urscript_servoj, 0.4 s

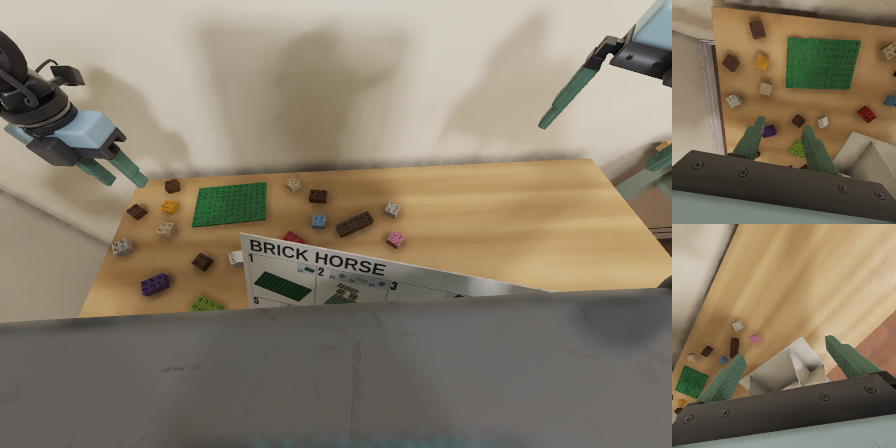R joints 134 68 -79 118 -71 110 -87, 400 -340 352, 0 0 -100, -65 -76 0, 110. L joints 127 65 -96 106 -85 91 -146, 482 362 222, 0 0 -100, -13 -99 0, 51. Torso joints 402. Base. Head -3 60. Camera 181 -4 550, 50 -3 -87, -5 -100 0
servoj([2.3430, 1.1942, -1.3817, 2.0510, -1.2425, 1.9229, -1.5130]) # right
rq_move(0) # right
servoj([2.2092, 1.1365, -1.6726, 1.8515, -1.4888, 1.5949, -2.5552]) # left
rq_move(137) # left
set_torso([0.402])
set_base([0.000, 0.000, 0.0000])
set_head([-0.0521, 1.0521])

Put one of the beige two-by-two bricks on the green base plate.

servoj([2.3402, 1.1945, -1.3836, 2.0515, -1.2446, 1.9209, -1.5137]) # right
servoj([2.0420, 1.1523, -1.7570, 1.7513, -1.6063, 1.3789, -2.6911]) # left
set_torso([0.403])
